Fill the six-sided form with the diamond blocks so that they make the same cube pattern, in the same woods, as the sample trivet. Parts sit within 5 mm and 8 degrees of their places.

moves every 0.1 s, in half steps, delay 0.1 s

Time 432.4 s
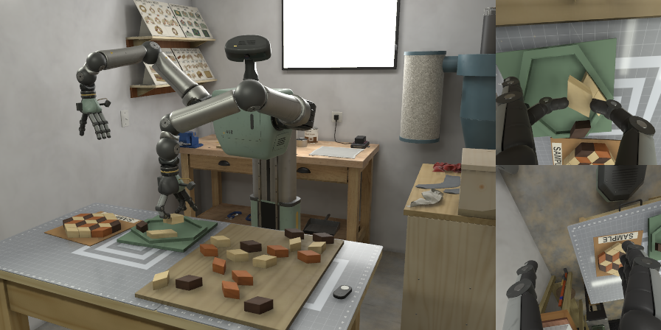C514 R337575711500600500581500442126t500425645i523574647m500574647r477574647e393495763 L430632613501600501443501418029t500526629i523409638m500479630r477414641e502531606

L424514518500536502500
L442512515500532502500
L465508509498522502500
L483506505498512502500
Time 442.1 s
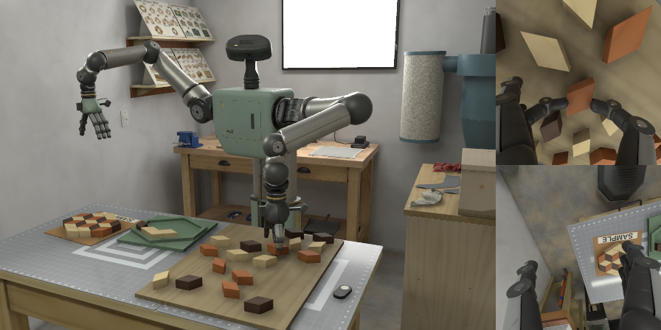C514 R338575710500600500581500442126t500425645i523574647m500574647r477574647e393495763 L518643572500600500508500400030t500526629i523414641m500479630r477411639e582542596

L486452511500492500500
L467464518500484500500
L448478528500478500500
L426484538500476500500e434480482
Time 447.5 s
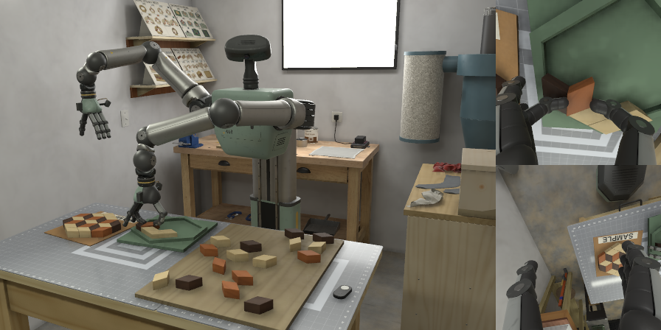C514 R337575711500600500581500442126t500425645i523574647m500574647r477574647e393495763 L410644625500600501593501463029t500526630i523416641m500479631r477413641e481547621

hold
L502498500t500498499m500504498
Lt500499500m500501500
L502496500t500501500m500499500
L504494499
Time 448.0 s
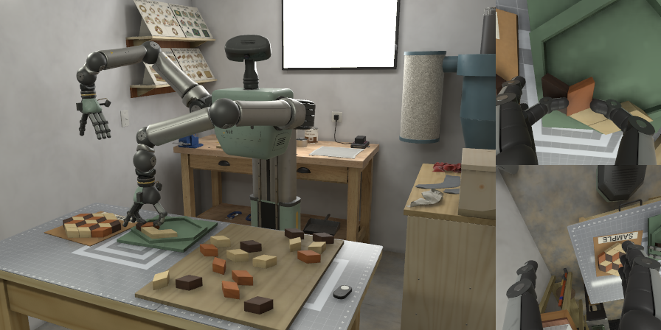C514 R337575711500600500581500442126t500425645i523574647m500574647r477574647e393495763 L410644624500600501593501463029t500526630i523416641m500479631r477413641e480547621

L506486501t500501500m500498500
L512478500500502500500t500502500i500496498m500496500r500496498
L527470491500512500500t500505500i500490494m500493500r500491493
L545466481500522500500i500486491r500491493e535464469
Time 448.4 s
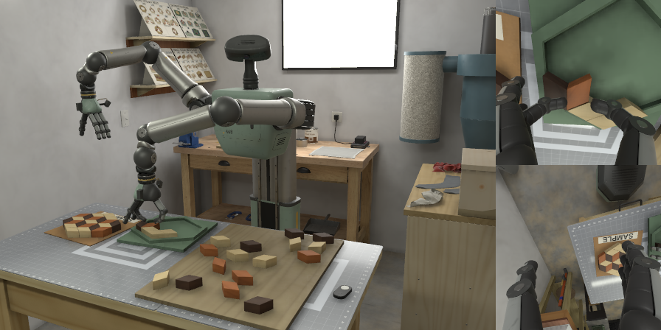C514 R337575711500600500581500442126t500425645i523574647m500574647r477574647e393495763 L411641624500600501592501461034t500527630i523414640m500476631r477411640e481545621

L569470469500526500500i500488491r500491493e553458456
L586478462500528500500i500492494m500498500r500492494
L599484455500528500500i500495496r500494495
L603488452502528500500
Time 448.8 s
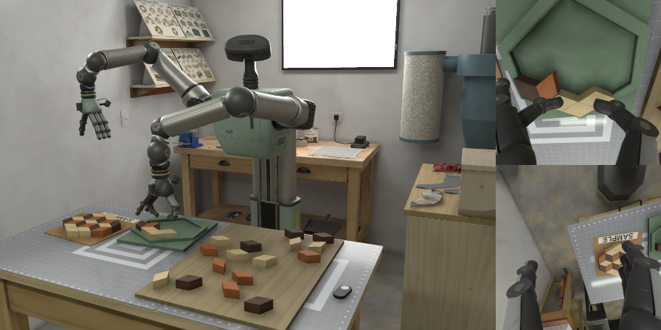C514 R337575711500600500581500442126t500425645i523574647m500574647r477574647e393495763 L426636617499600501583501444042t500531629i523400631m500471631r477399631e494537610

L605490452502528498500
L605494454500528498500r500497497e586478462
L605496454500528500500r500497497e589480467
L603498454500528500500e591482473
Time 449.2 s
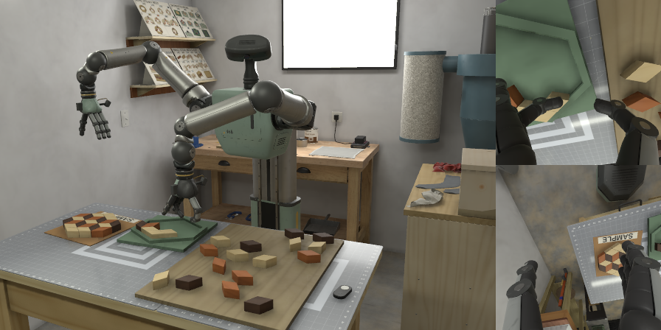C514 R337575711500600500581500442126t500425645i523574647m500574647r477574647e393495763 L448634607500600501569501427043t500531630i523398630m500471631r477400632e514532599

L605500452500528498500
L605502452500528498500r500497498
L605504452500528500500t500500499
L603506452500528500500r500497497
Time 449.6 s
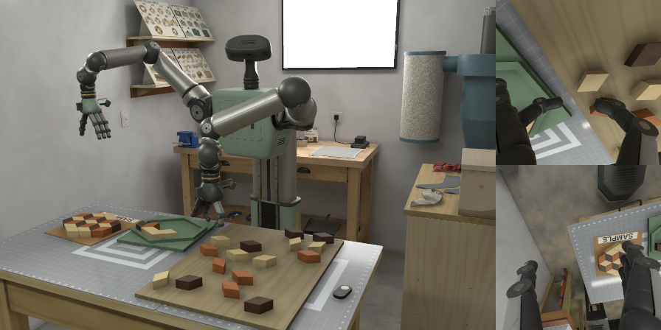C514 R337575711500600500581500442126t500425645i523574647m500574647r477574647e393495763 L471635596500600501552501414043t500531630i523398630m500471631r477400631e535529594

L600512457500528498500e590520491
L592514460500526498500
L577516467500526498500
L556514473498524500500e547516501
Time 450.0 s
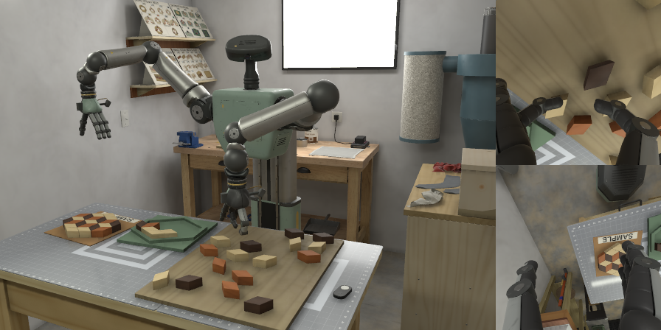C514 R338575711500600500581500442126t500425645i523574647m500574647r477574647e393495763 L491637587500600501533501406043t500531629i523398630m500471631r477398629e556532592

L536512483498516500500e530524498
L523510492500510498500e518520497
Le504512497
L504500501
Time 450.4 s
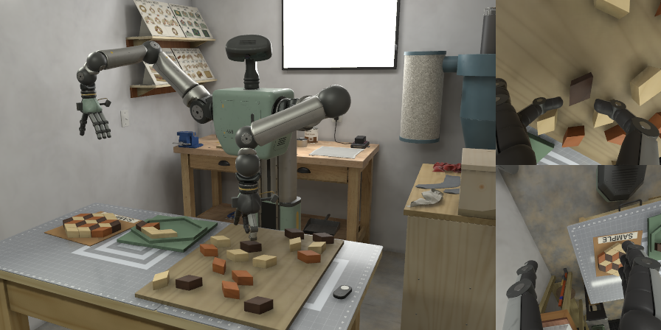C514 R338575711500600500581500442126t500425645i523574647m500574647r477574647e393495763 L498640583500600500522500402043t500531629i523398630m500471631r477398629e564536592

hold
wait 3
L500500502
hold
L500500502
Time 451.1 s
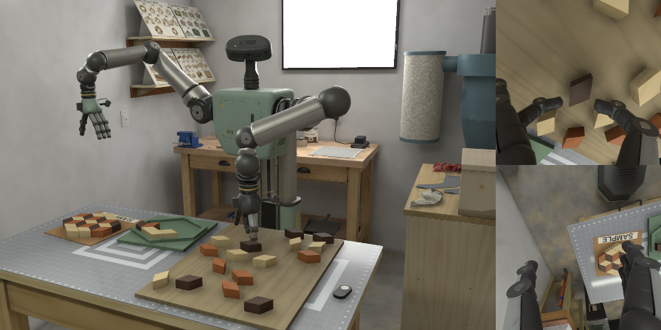C514 R338575711500600500581500442126t500425645i523574647m500574647r477574647e393495763 L498640583500600500522500402043t500531629i523398630m500471631r477398629e564537592

hold
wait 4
L502510498
L503524495
L504526497
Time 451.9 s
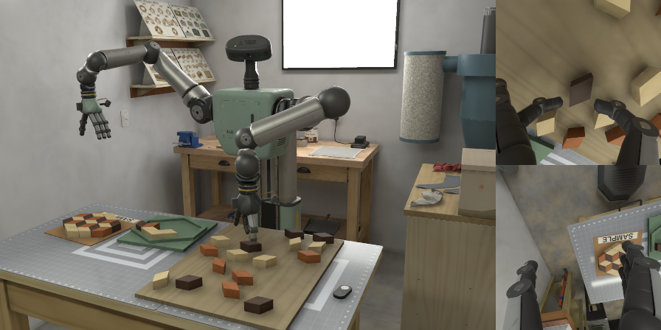C514 R337575711500600500581500442126t500425645i523574647m500574647r477574647e393495763 L498641583500600500522500402043t500531629i523398630m500471631r477398629e564537592

L504522501t500497500m500502500
L502512502t500494500m500505500
L502506502m500505500
Lm500505500
